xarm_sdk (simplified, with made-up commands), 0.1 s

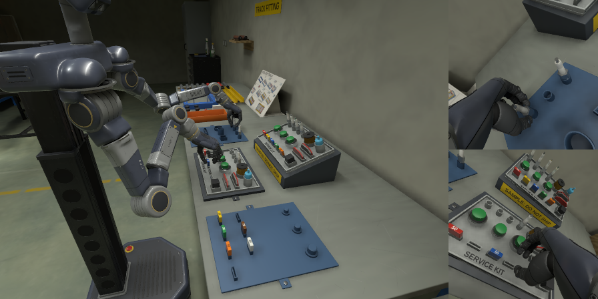R 398 -41 66, 2 1 -100, 100 -3 1, 20, tips 15 29 124, 23 64 125, 7 64 125, -10 40 65, -21 39 59. L 614 379 39, 0 0 -100, -97 23 0, 14, tips 15 -29 124, 24 -61 125, 6 -55 126, -10 -40 66, -21 -39 59. Base. Camera 287 -843 544, 19 86 -47, 98 -22 -1
right.set_servo_cartesian([397.7, -41.0, 65.6, 179.2, -0.8, 88.3])
right.set_gripper_position(180)
right.move_thumb(14.8, 29.1, 124.1)
right.move_index(23.5, 64.5, 125.3)
right.move_middle(6.6, 64.2, 124.7)
right.move_ring(-10.1, 40.4, 65.1)
right.move_little(-21.3, 38.6, 58.9)
left.set_servo_cartesian([614.4, 379.3, 38.6, -179.9, 0.2, -103.3])
left.set_gripper_position(121)
left.move_thumb(14.8, -29.4, 124.5)
left.move_index(23.8, -60.7, 125.1)
left.move_middle(6.5, -55.3, 125.9)
left.move_ring(-9.8, -40.3, 65.8)
left.move_little(-21.1, -39.0, 59.4)
base.move(0.0, 0.0, 0.0)

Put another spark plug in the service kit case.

right.set_servo_cartesian([395.8, -78.3, 69.0, 179.2, -0.7, 88.3])
right.move_thumb(14.8, 28.6, 124.1)
right.move_index(23.5, 63.9, 125.3)
right.move_middle(6.6, 64.3, 124.7)
right.move_ring(-10.2, 40.4, 65.3)
right.move_little(-20.8, 38.7, 58.7)
left.set_servo_cartesian([613.9, 379.3, 38.5, -179.9, 0.2, -103.3])
left.set_gripper_position(0)
left.move_thumb(15.8, -38.5, 122.4)
left.move_index(23.2, -57.4, 124.3)
left.move_middle(6.4, -52.7, 123.7)
left.move_ring(-9.8, -40.3, 63.2)
left.move_little(-21.1, -39.0, 57.4)
